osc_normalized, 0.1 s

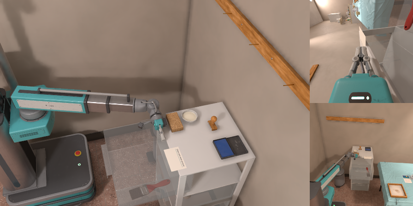R 688 -434 239, -1 -98 -19, 1 19 -98, 0. Camera 393 -1296 1455, 19 66 -73, 96 -27 1

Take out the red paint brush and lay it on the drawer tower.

[0.005, -0.008, -0.001, 0.000, 0.000, 0.000, -0.14]
